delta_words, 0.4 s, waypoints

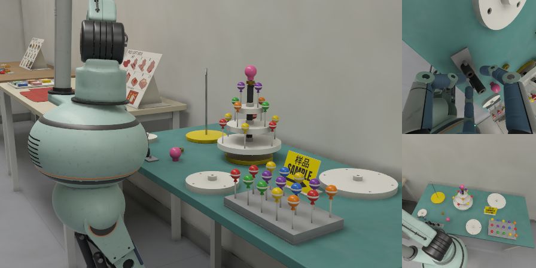R -274 448 1745, 47 86 -18, 81 -51 -30, 36, tips 0 -14 133, 27 16 147, -27 16 147. Base. Camera 499, 0 24 97, 100 0 0

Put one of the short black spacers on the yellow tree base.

R down 19 near 1 cw 1 open 1t500500500i501499500m499499500
